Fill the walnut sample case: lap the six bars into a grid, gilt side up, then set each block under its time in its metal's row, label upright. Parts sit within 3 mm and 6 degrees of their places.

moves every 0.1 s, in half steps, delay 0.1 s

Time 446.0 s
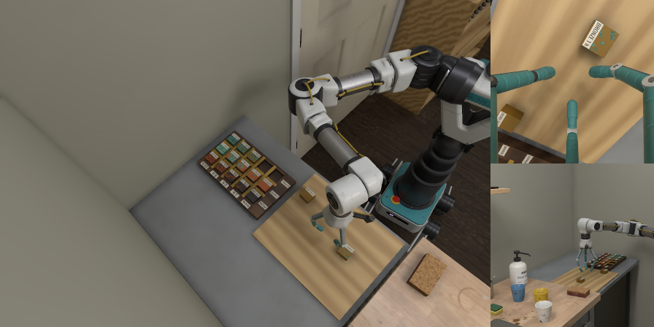C560 R544769336500600501430501429051t500468699i528516699m473516699e527710425

R545498452
R524498475
hold
R504498499
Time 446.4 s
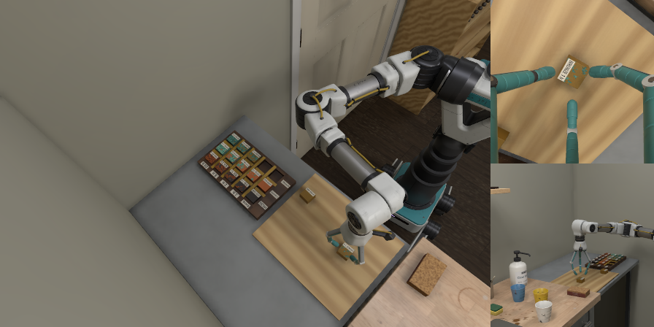C560 R552769326500600500430500428051t500468699i528516699m473516699e531710414

hold
hold
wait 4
R502520503t500498500i502501500m498501500
R502540503500498500500
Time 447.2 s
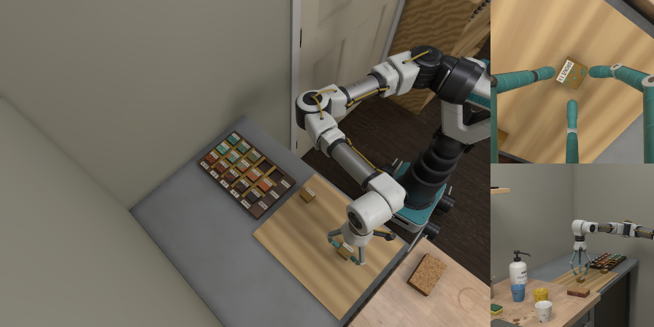C560 R552769325500600500430500428051t500468699i528516699m473516699e531710414

R502548503
R501540502
R502526499500500500500
R503518501
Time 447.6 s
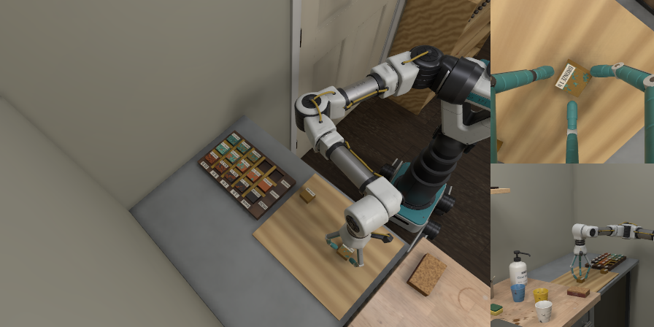C560 R552776326500600500431500428055t500466699i530517699m471517699e531714414

R503510501
hold
hold
hold
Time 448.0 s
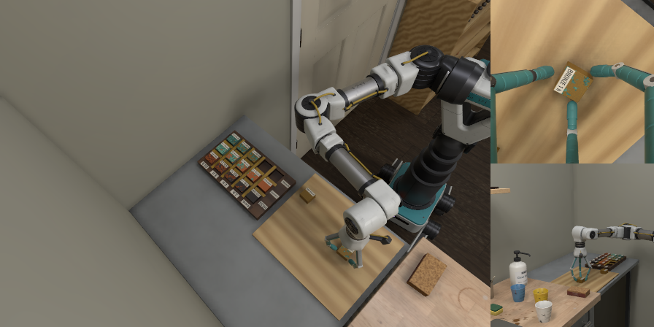C560 R552779326500600500431500428055t500466699i530517699m471517699e531715415

Rt500502500i498499500m502499500
Rt500508500i493496500m507496500
Rt500501500i499499500m501500500
Rt500505499i493496499m506496499
Rt500508498i488494497m511494497
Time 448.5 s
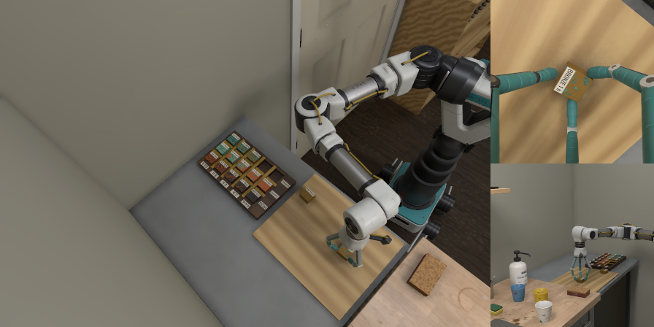C560 R552779326500600500431500428047t500470699i526515699m474515699e531715415

Rt500511497i486492496m514492496
Rt500507498i487494496
Rt500506499
R503492501m513494497
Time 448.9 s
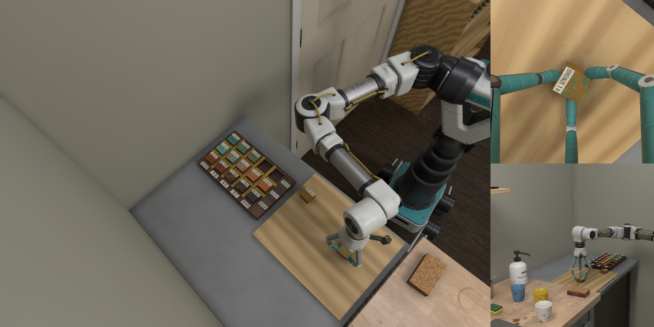C560 R552779326500600500431500428040t500475698i524512699m476512698e531715415

R503472501
R499448506
R479432530497500499500
R455432563496502500500e475470571
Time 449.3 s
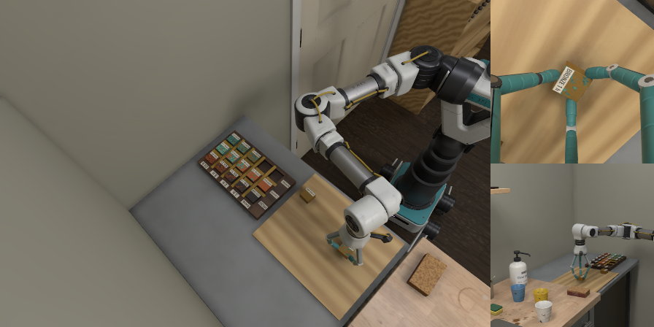C560 R552774326500600500431500428040t500475698i524512699m476512699e531714415

R430450593496502501500e465480608
R417470611496502501500e466492627
R413488619494502499500e471504638
R411496620494502499500e479508640
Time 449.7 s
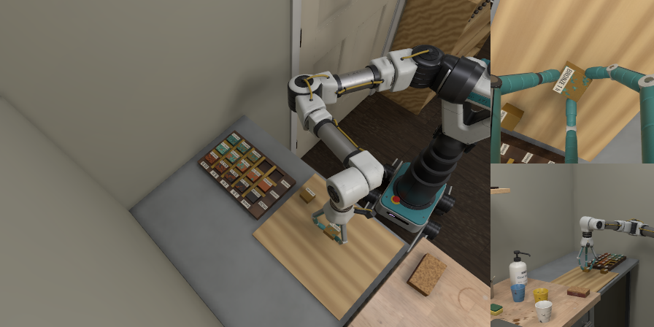C560 R540766341500600497430497429040t500475698i524512699m476512699e526710430

R411496620496502500500e488508636
R411496620496502500500e497508635
R411496620496502500500i487495497m514495497e505506633
R411498620496502500500e513502630
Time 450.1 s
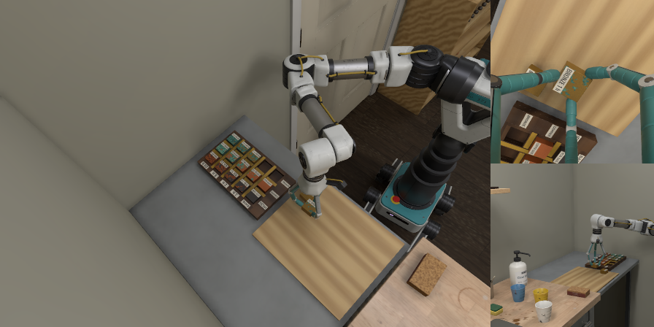C560 R524766361500600493429495430040t500475698i524512699m476512699e523711454

R411498620496500500500
R411496620496500500500
R409498621496502500500
R410498618496502500500
